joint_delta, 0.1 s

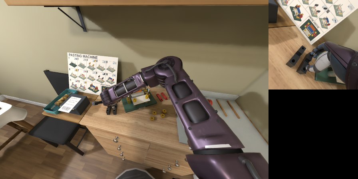R joints 102 7 -120 100 59 -69 113, 509 55 57, -1 1 -100, 99 -12 -1, 36, tips 12 14 105, 20 65 106, 5 60 104, -9 34 55, -18 33 50. Torso joints 701. Base. Camera 133 -14 528, 72 -12 -68, -16 -99 0

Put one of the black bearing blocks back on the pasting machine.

R500500500500500500500517t500479500i495521499m499478471r500500499l501500500 B500500500
